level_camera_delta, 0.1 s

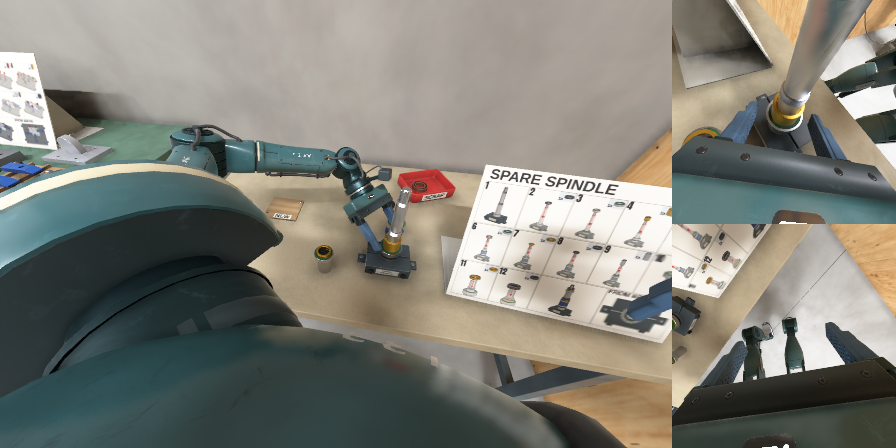R 365 230 57, 0 100 0, 69 0 -72, 110. L 127 417 357, 51 61 -60, -77 1 -64, 71. Base. Head 46 46. Camera 505, 0 72 69, 100 0 0

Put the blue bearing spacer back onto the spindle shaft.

R500500500 L500501536498500499504 B500500500
